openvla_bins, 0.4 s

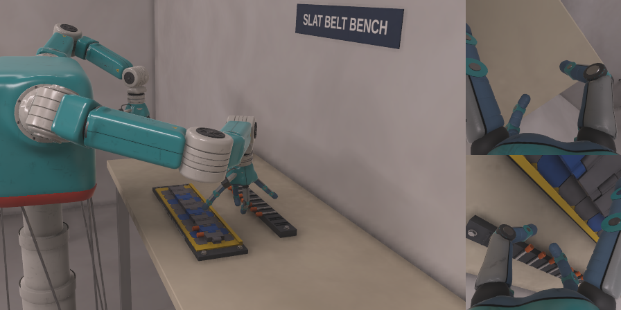R 20 133 1388, 0 92 40, -32 -38 87, 28, tips 0 -21 123, 96 0 108, 0 21 123, -97 0 108. L -330 -58 1836, -2 96 29, -93 8 -35, 62, tips 0 37 123, 97 0 108, 0 -38 123, -96 0 108. Base. Camera 586, 3 -96 -29

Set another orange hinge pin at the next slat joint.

160 133 154 138 123 130 56 128 128 128 128 128 128 128 128 128 128 128 128 128 128 128 128 128 128 125 128 128 128 128 128 128 128 128 128 128 128 128 128 128 128
